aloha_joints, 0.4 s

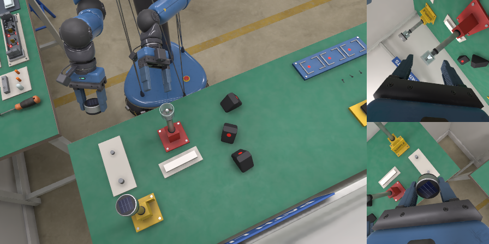R joints -4 19 109 -10 -100 -164, 612 -218 248, 48 -14 -87, -28 -96 0, 54. L joints -37 3 107 -43 -52 87, 581 -12 239, 94 -3 -34, -21 73 -65, 72. Torso joints 701. Base. Camera 1020 28 920, -41 3 -91, 17 98 -5
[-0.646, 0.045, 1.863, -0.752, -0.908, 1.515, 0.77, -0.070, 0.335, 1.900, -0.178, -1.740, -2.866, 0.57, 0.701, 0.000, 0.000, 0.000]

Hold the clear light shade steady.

[-0.672, 0.042, 1.603, -1.417, -0.751, 1.513, 0.77, -0.245, 0.508, 1.773, -0.072, -1.890, -2.859, 0.51, 0.701, 0.000, 0.000, 0.000]
